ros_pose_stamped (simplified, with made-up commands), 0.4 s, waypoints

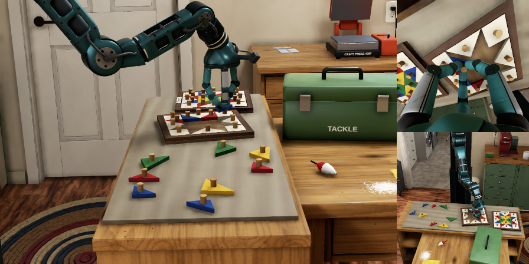R 545 207 978, 0 -1 -100, -78 -62 0, 8, tips 0 -10 152, 12 7 152, -11 6 152. Base. Camera 524 -1511 1407, -3 96 -29, 100 2 -3
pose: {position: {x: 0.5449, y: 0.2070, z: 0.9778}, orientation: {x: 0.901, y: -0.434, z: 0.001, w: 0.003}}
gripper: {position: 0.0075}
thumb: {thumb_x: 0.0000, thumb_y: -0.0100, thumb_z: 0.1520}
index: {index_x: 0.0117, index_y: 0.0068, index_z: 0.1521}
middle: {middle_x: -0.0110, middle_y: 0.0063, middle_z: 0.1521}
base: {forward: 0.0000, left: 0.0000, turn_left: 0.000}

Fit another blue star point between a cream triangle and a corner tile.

pose: {position: {x: 0.5468, y: 0.2186, z: 0.9744}, orientation: {x: 0.903, y: -0.430, z: -0.002, w: -0.001}}
gripper: {position: 0.0000}
thumb: {thumb_x: 0.0000, thumb_y: -0.0054, thumb_z: 0.1496}
index: {index_x: 0.0044, index_y: 0.0026, index_z: 0.1482}
middle: {middle_x: -0.0041, middle_y: 0.0022, middle_z: 0.1482}
base: {forward: 0.0001, left: 0.0000, turn_left: 0.000}
